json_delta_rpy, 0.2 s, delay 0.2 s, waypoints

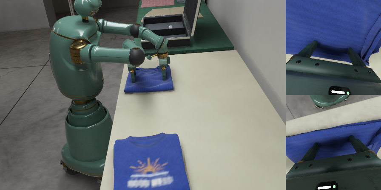R 366 -49 21, 1 -1 -100, 4 100 -1, 100. L 557 -53 22, 0 0 -100, 4 100 0, 100. Base. Camera 456 -1730 864, -2 86 -50, 100 -3 -9

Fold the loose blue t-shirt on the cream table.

{"right": {"position": {"x": 0.2, "y": -1.2, "z": -5.5}, "rotation": {"roll": 0.1, "pitch": 0.0, "yaw": 1.0}}, "left": {"position": {"x": -0.5, "y": 1.3, "z": -4.9}, "rotation": {"roll": 0.4, "pitch": 0.2, "yaw": 1.0}}, "base": {"forward": 0.0, "left": 0.2, "turn_left": 0.0}}
